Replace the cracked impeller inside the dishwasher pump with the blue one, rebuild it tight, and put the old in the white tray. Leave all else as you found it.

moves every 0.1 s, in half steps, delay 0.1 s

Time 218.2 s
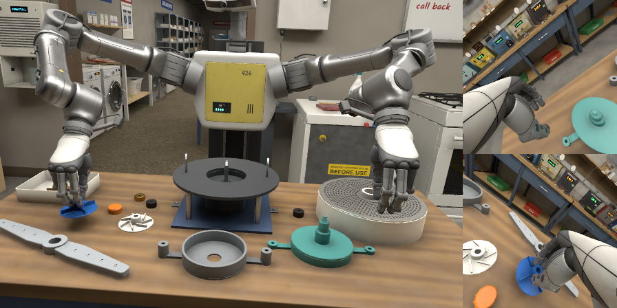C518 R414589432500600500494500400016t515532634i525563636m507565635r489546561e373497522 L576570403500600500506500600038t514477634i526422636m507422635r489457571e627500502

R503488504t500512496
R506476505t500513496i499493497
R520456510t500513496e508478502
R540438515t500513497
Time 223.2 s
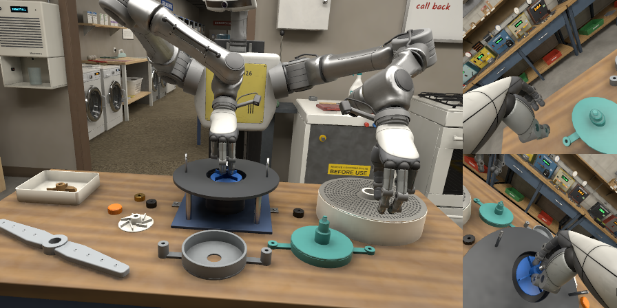C518 R499578458500600500494500400015t515532634i526562635m507565635r489546560e430477495 L576570403500600500506500600038t514477634i526422636m507422635r489457571e627500502

R498506504t498515496
Rt498515496
Rt498515496
Rt498514495
Rt497514495
Rt499507498i499496499m500496499 L499494502t499504500i500496500m500496500
Rt500500501i500501500m500500501 L499490502
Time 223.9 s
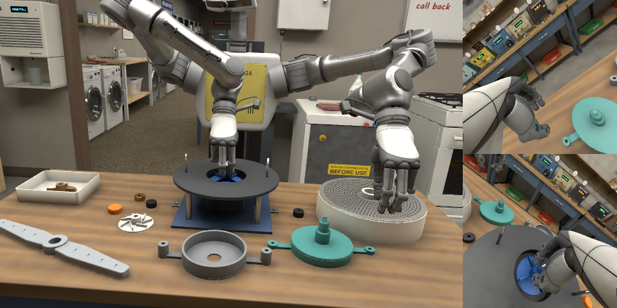C518 R499579458500600500494500400016t516532633i526562635m507565635r489546560e430479494 L576570403500600500506500600040t514477634i526421636m507421635r489457571e627500502

Rm500501500 L498482504m500497500
R498498504t500499500i500501500 L496474503t500501500
R499492502i500501500m500501499 L495468502
R499482502t500499500i500501500m500501500 L492466503e488482497
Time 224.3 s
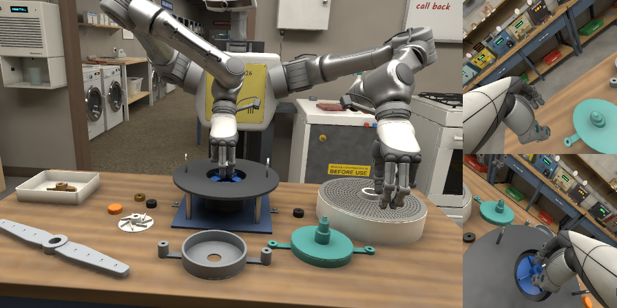C518 R499579458500600500494500400019t515530634i526564636m507567635r489546560e430478494 L576566403500600500506500600046t514480634i526418636m507418635r489457571e626498503

R499466502t499496500i500505500m500505500 L479472501
R498448504t499493500i500512500m500510500r500498505 L458480500
R496436500t498490500i500514500m500512500r500499506e488468521 L435490497
R492434494t499491500i500512500m500510500r500499507e484468523 L418494496
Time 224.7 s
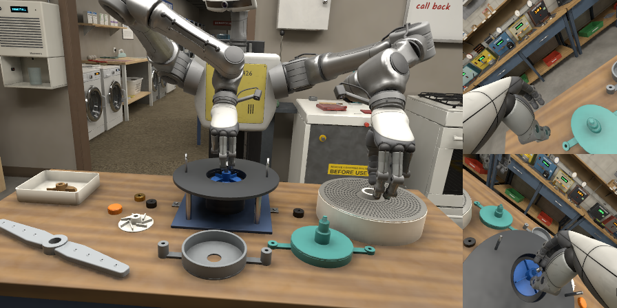C518 R499570458500600500494500400036t514523634i526575636m507576635r489545564e428473498 L568562403500600500506500600046t514480634i526418636m507418635r489457571e622496500

R485446480t499495500r500499506 L407500495
R476466462t500499500 L403508493
R464484442t500501500r500499503 L407520495
R453494424i499500500 L411536495e440520455
